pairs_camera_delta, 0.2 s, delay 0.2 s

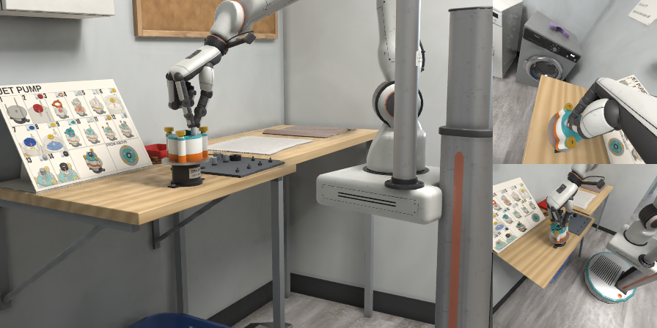R -137 -112 1517, 1 99 17, -87 9 -48, 0, tips 21 57 176, 24 73 178, 9 62 101, -14 57 90, -30 56 81. Base. Camera 1174, -2 -98 -18

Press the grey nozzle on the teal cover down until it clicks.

position x=+2 y=+10 z=+2 rotation rx=+0.0 ry=+0.1 rz=-0.2 thumb thumb_x=+4 thumb_y=+35 thumb_z=-16 index index_x=+7 index_y=-35 index_z=-18 middle middle_x=+0 middle_y=+0 middle_z=-7 ring ring_x=+0 ring_y=+1 ring_z=-6 little little_x=+0 little_y=+2 little_z=-5 | base forward=+0 left=+0 turn_left=+0.0
